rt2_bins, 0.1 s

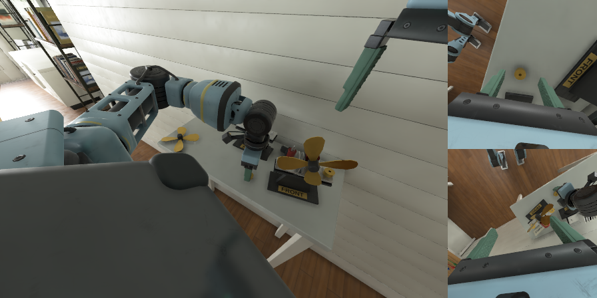R 428 56 1162, 0 0 -100, 0 100 0, 110. L 445 261 843, 1 0 -100, 86 51 0, 70. Base. Head 53 45. Camera 180 65 1260, 43 56 -71, 80 -60 0

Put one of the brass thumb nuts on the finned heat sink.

0 128 128 128 128 128 128 0 128 128 128 128 128 128 94 128 128 128 128 128
